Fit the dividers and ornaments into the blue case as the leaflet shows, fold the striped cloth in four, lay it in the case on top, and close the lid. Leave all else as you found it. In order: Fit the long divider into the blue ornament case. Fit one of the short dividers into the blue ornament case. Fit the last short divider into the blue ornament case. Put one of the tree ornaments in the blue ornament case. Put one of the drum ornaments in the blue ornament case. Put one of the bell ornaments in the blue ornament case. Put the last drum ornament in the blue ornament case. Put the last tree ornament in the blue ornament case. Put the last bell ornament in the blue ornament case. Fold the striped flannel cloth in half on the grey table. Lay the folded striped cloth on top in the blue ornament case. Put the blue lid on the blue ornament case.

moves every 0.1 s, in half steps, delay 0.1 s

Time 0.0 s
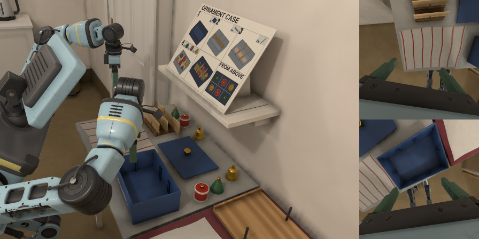C532 R468653438500600500519500402110e451632371 L436642548500600500518500402110e363605565

hold
L495506497
L488516493501500498500
L477532486502500493500
L464548477501500489500
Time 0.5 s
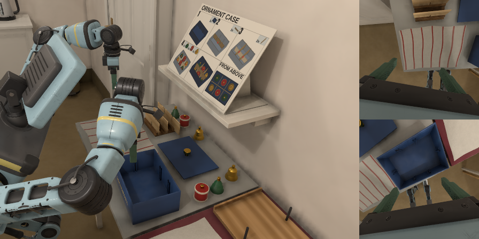C532 R468653438500600500519500402110e451632371 L434646547503600501518500402110e359607567

L464546477501500489500
L472534483
L484520490499500498500
hold
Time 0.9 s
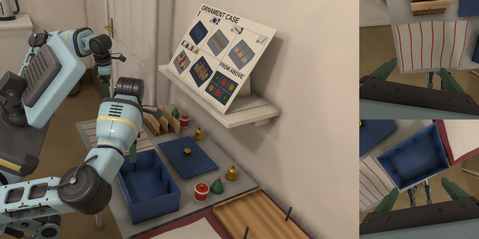C532 R468653438500600500519500402110e451632371 L428653543508600501518500402110e353611571

hold
hold
B500500495
B502501483
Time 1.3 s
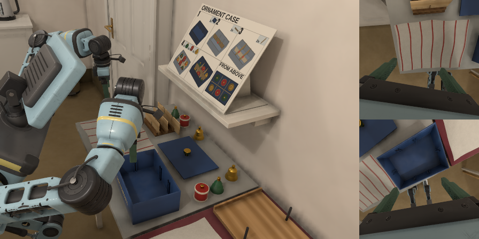C532 R468653438500600500519500402110e451632371 L428654543508600501518500402110e353612572

B504503467
B505504452
B507505441
B508505434
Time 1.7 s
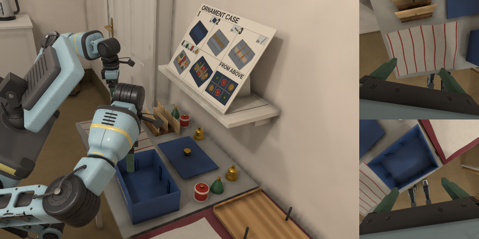C532 R469653422500600500505500400110e443632358 L443654532508600500505500400110e373612570

B508505432
B507505435
B506504442
B505503453
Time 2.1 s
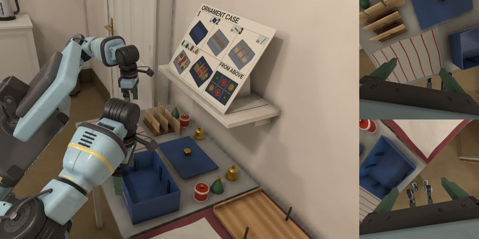C532 R467653399500600500485500401110e429632341 L463654512508600499485500401110e402612563

B503503468
B501502485
hold
hold
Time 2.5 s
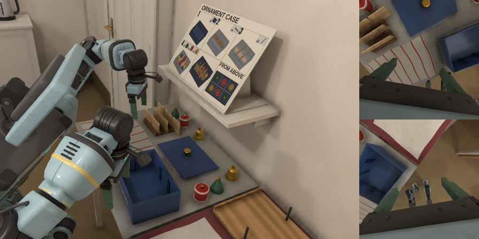C532 R465653392500600500479500402110e423632337 L468654505508600498479500402110e410612560

hold
hold
hold
L502504512498504499460
L505508530495508497460
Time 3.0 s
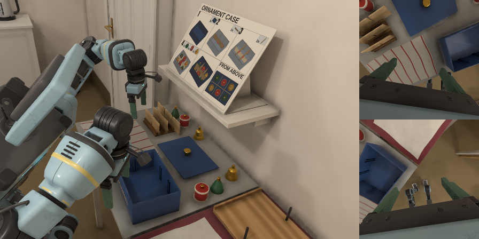C532 R465653392500600500480500402110e423632337 L468654505508600498479500402110e409613561

L510518555492516494460
L515524577489524491460
L517528593486528488460
L518530601487530485460
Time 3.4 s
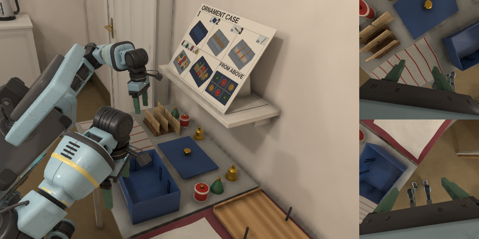C532 R465653392500600500480500402110e423632337 L470657516511599491468495406063e407624569

L519532605487530485473
L523532604487530485500
L525530603489530484500
L525528603491530484500
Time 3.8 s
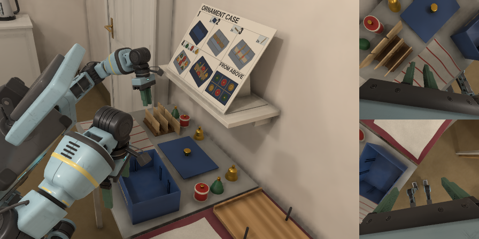C532 R465653392500600500480500402110e423632337 L474664539519595476446490416022e403651578

L525528605491530484500
L526528607491528484500
L522526608493528483500
L519526607493528483500
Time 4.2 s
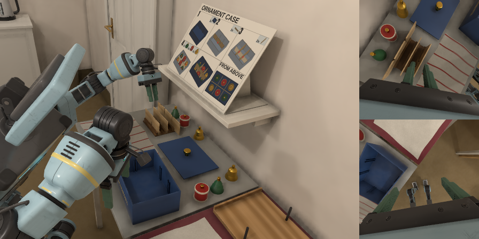C532 R465653392500600500480500402110e423632337 L481671564524589462426491433022e403663578

L518524601493526483500
L514520590495524485500
L510512568498516486500
L507506544499508490500
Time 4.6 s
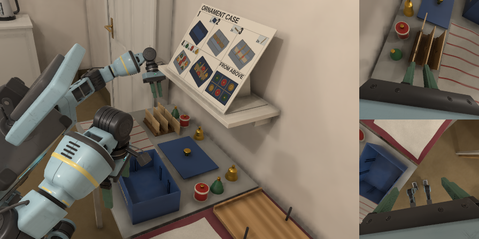C532 R465653392500600500480500402110e423632337 L484676583525585453415496448022e403654578

L505502524
hold
L502498501500500500500
hold
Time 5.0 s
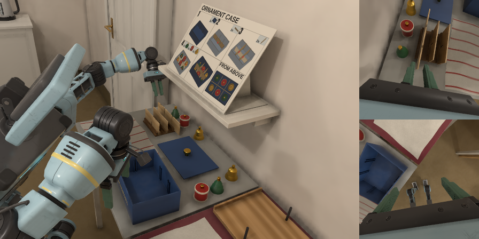C532 R465653392500600500480500402110e423632337 L485676589527583451413500452022e405648577

L500500500
hold
hold
hold
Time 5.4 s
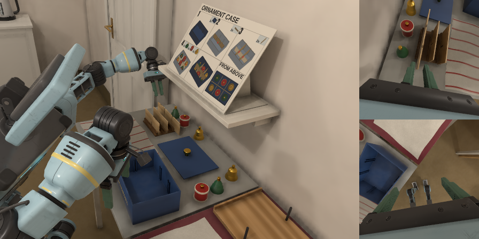C532 R465653392500600500480500402110e423632337 L485677589527583451413500452022e405648577

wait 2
L507504488
L515510473
L524520453502502499500
L530528439
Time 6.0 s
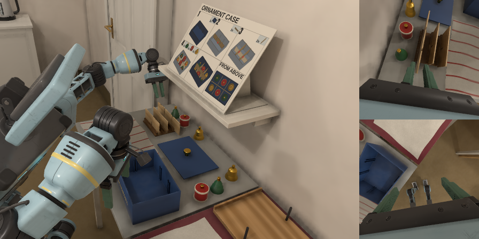C532 R465653392500600500480500402110e423632337 L488679583527583451412500452022e405650577

L527534444
L521534458
L518536470
L515540475
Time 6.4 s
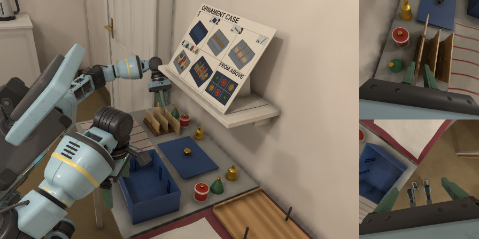C532 R465653392500600500480500402110e423632337 L493686573527583452412500452022e405652577

L511536480
L507528483
L505514490
hold
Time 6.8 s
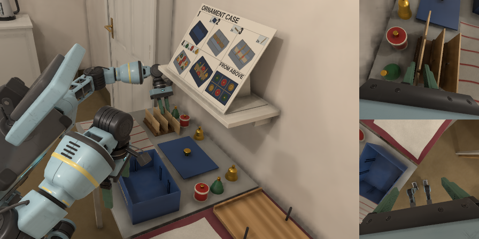C532 R465653392500600500480500402110e423632337 L495692569527583451412500452022e405653577

hold
L500500500500500500478
hold
hold
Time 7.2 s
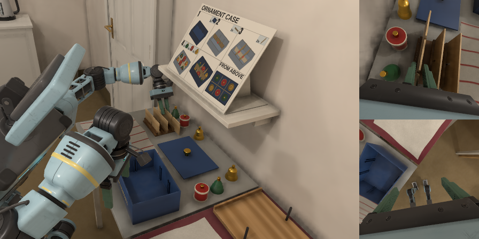C532 R465653392500600500480500402110e423632337 L495692569527583452412500452004e405653577

hold
L500498500
L500488500
L500474500
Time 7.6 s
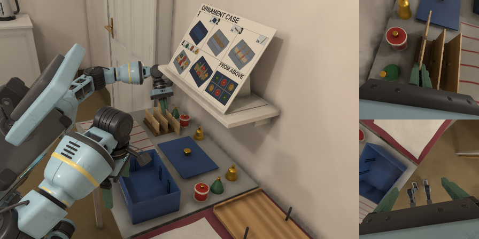C532 R465653392500600500480500402110e423632337 L495692569527583452412500452004e405653577

L500458500
L500450500
L500456500
L500468500
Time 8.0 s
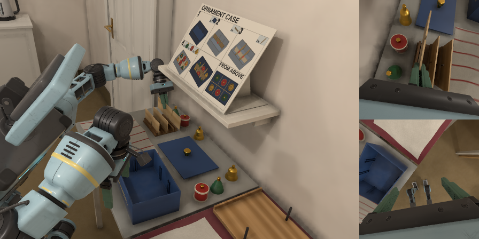C532 R465653392500600500480500402110e423632337 L495682569527583452412500452004e406648576

L501482502
hold
L500500500
hold
L499498498
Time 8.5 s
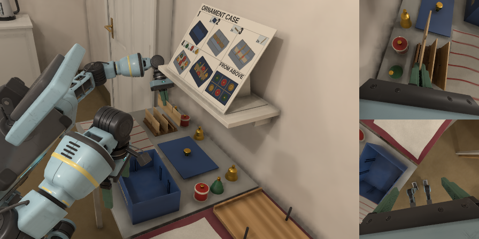C532 R465653392500600500480500402110e423632337 L495680569527583452412500452004e406647576

L500488485501500496500
L497478470502502493500
L493462442503502489500
L486450412504502484500
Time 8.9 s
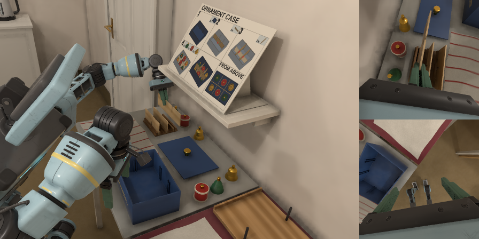C532 R465653392500600500480500402110e423632337 L494677565529583452412504453004e405649577

L477456388502502485500e491572505
L467470376500504487500e492562500
L464484371498504492500e496540499
L464490367497502497500e502502499
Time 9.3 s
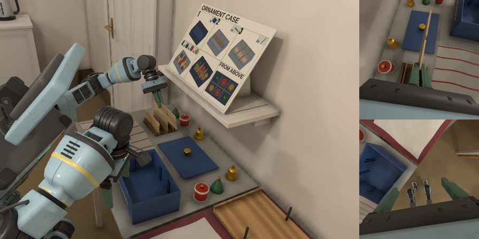C532 R465653392500600500480500402110e423632337 L487668536538580453412515454004e403665578

L470496365499502502500
L476492363499504504500
L480490364500504506500
L483492365501504510500e523350466
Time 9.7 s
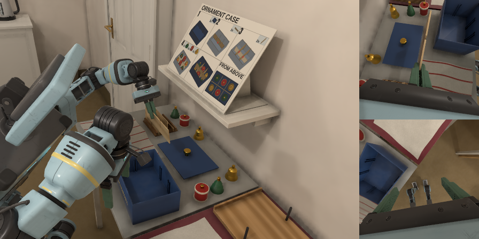C532 R465653392500600500480500402110e423632337 L482666507535581453411513456004e404646577

L485492365499504511500
L487492364499502511500
L488490364502502512500
L489488366502504512500
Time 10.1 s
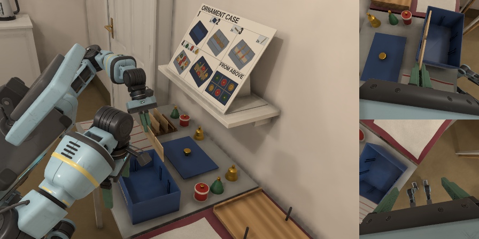C532 R465653392500600500480500402110e423632337 L478664478528584454410507458004e413617562

L490488369501504510500
L492490381498502509500e553448411
L495494412498502507500e546478438
L499496446499502504500e536500466
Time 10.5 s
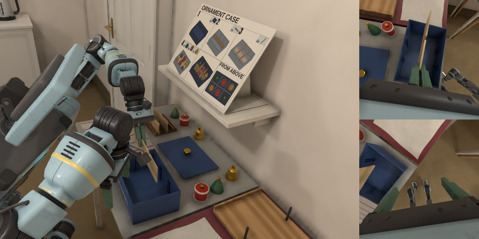C532 R465653392500600500480500402110e423632337 L476662455522586455409502459004e422606547

L501498475e521504485
Le508502493
hold
hold
hold
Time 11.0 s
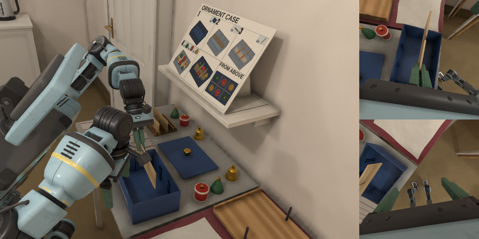C532 R465653392500600500480500402110e423632337 L476662450520587454408500460004e427606542

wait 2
L502510499
L503522497501498502500
L505528496
L505526496500498500500
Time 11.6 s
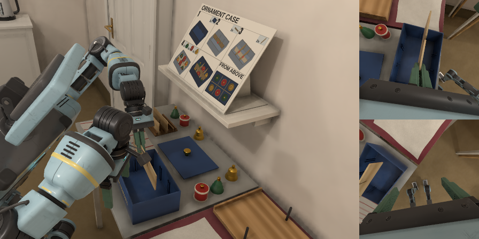C532 R465653392500600500480500402110e423632337 L476665449520587455409500459004e428606541

L501526498
L499524498
L503518491
L508512485498500499500e517512493
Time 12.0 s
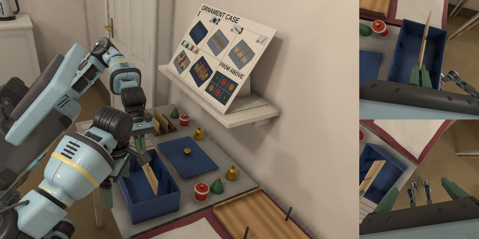C532 R465653392500600500480500402110e423632337 L477670449520587455409500459004e430607540

L505514490496500499500e516520504
L500520500493500498500e509522516
L497528503493500496500
L497532505493500496500
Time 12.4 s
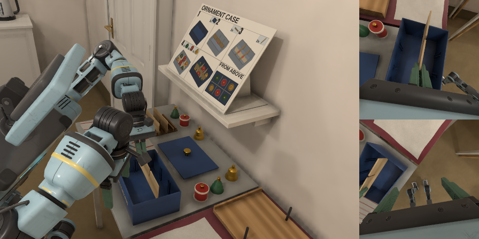C532 R465653392500600500480500402110e423632337 L477674447521585453409500459004e432610541

L499536502
L501536502
L498538501
L498542501
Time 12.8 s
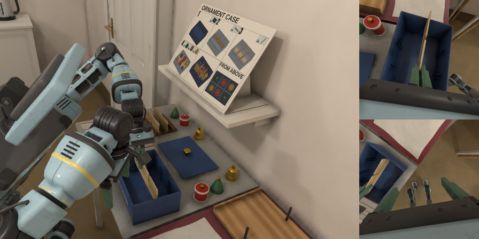C532 R465653392500600500480500402110e423632337 L477681448523583450409500459004e433613542

L498544501
L498544501e516518497
L498536501e516524504
L501524502498500501518e510520505
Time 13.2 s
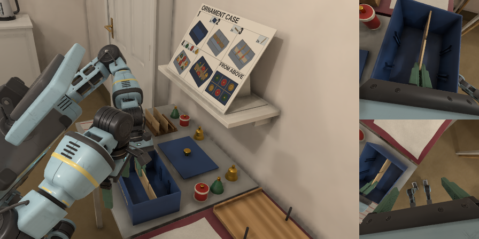C532 R465653392500600500480500402110e423632337 L477692448523583450409500459004e437616541

L500510500e505510503
hold
L500498500
hold
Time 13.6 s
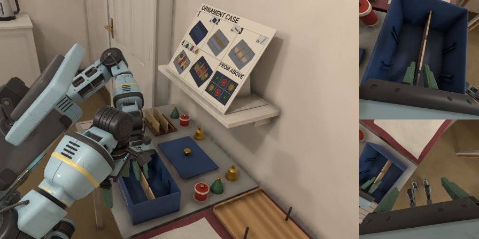C532 R465652392500600500480500402110e423632337 L477694448523583449409500459022e437617541

hold
L497484505
L497466509
L493440517
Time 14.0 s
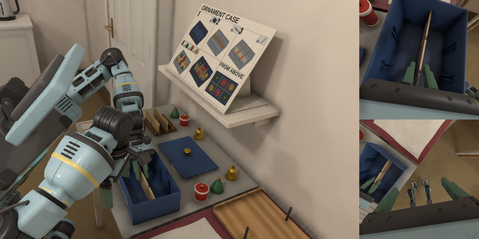C532 R465653392500600500480500402110e423632337 L477692448523583449409500459022e437617542

L490424524502500501500
L482426537505498503500
L474440552508494506500
L465458571514490511500
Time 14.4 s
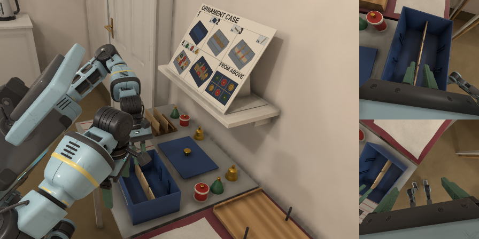C532 R465653392500600500480500402110e423632337 L474676455522584451409500458022e427616552

L461470580516490512500
L469482565514492511500
L479492542511494507500
L489498520
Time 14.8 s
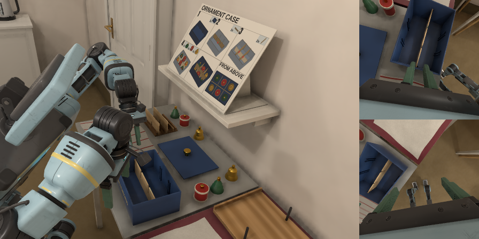C532 R465653392500600500480500402110e423632337 L467670470519590461413498452022e418618559

L498500507
hold
hold
B500500501
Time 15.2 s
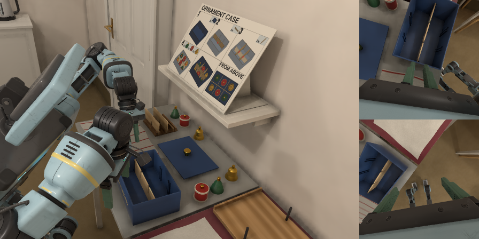C532 R465653392500600500480500402110e423632337 L466670472519591463413498451022e418618560

B500503505
B499507513
B498513523
B498518533
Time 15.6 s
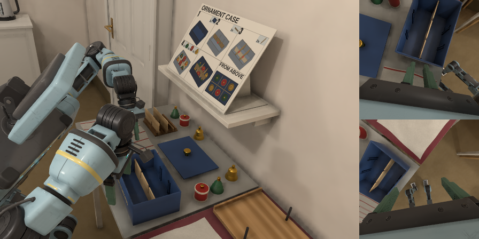C532 R466653397500600500482500402110e425632340 L465670477519591463414498448022e416618562

B498523542
B497527549
B496530555
B495532559
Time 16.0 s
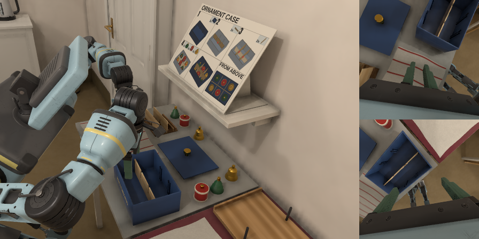C532 R472653425500600500495500400110e438632360 L460670503524591466422498437022e401618580

B495534563
B495536565
B495536566
B495536566
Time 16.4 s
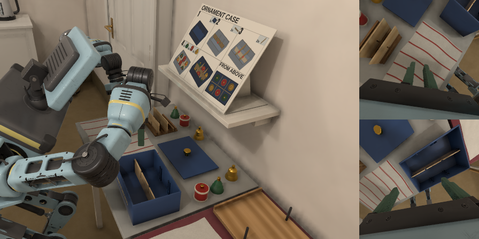C532 R473653465499600500515500401110e452632394 L446670540530591471436498424022e375618603

B495534563
B495532559
B496529554
B496526547
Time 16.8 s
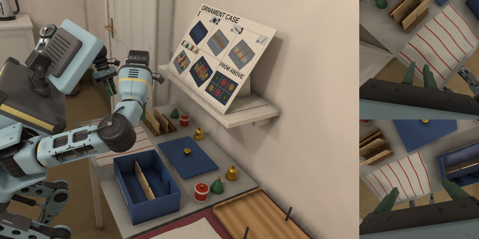C532 R466653504500600500533500406110e459632431 L426670573535591477451497413022e343618621

B497522540
B498517532
B499512523
B500507513
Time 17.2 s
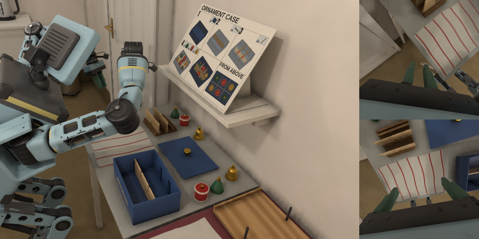C532 R458653528500600500544500410110e460632459 L410670591538591482462497408022e318618631

hold
hold
hold
hold
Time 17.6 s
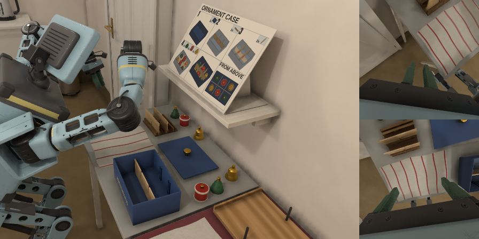C532 R458653529500600500545500411110e460632460 L409670592538591482462498407022e317618631

hold
R504504505499508496460e496488499
R509510510500520492460e491472497
R516518518501538483460e486462494
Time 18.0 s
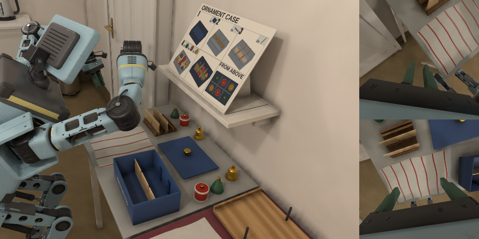C532 R458653530502600499541499409097e460631460 L409670592538591482463498407022e317618631

R524524526503554476460e485468506
R528530531504562472460e489484518
R531532533508564471460e491492526
R529532533514564469500e492494528
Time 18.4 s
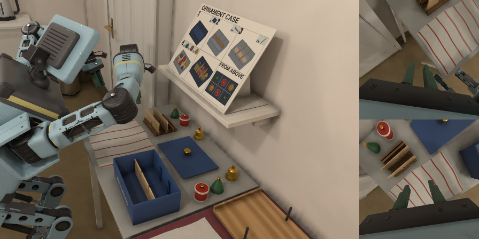C532 R465660536522598497494498400033e456624463 L409670592538591482463498407022e317618631

R529532533517566468500e492498528
R529530533519564467500e491500532
R529532535522562468500e489502534
R529530535528560467500
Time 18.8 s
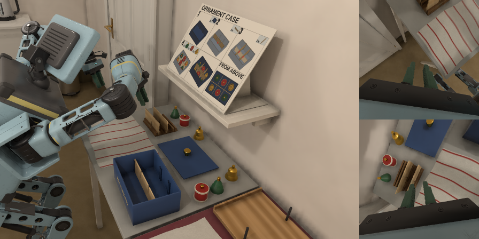C532 R471667544542590494450518415021e454624470 L409670592538591482463498407022e317618631

R529530533530560466500
R526528532532554467500
R525526528531548470500
R518518520525534478500
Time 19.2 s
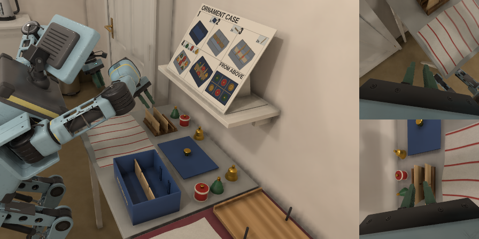C532 R477674550560579492429548449021e452627478 L409670592538591482463498407022e317618631

R510512514517520487500
R504504507508510493500
R501502502
R500500500
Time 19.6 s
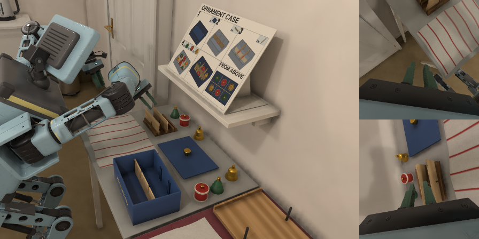C532 R478675552564576491428556460021e452628481 L409670592538591482463498407022e317618631

hold
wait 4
R502512493496500507500
R504526486493502517500
R508542477487502527500
